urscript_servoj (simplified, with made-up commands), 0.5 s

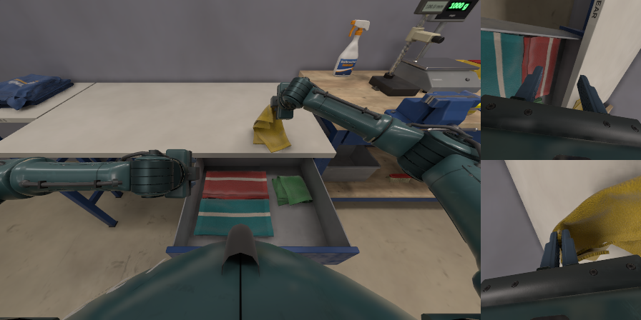R joints 77 30 -74 83 35 -64 -32, 694 -145 953, 80 2 -60, -60 1 -80, 6. L joints 74 48 -88 139 34 -91 -1, 418 146 888, 66 -1 -75, 75 -1 66, 57. Torso joints 327. Base. Head 0 46. Camera 110 0 1257, 70 0 -72, 0 -100 0
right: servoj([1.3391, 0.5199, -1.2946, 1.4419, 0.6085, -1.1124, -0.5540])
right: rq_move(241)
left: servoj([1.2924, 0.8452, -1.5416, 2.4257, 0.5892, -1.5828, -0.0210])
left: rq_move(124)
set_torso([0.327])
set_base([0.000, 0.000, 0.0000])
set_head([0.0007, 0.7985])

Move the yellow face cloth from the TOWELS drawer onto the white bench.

right: servoj([1.3061, 0.4531, -1.3056, 1.2593, 0.5683, -0.9736, -0.5888])
right: rq_move(245)
set_head([-0.0009, 0.7985])
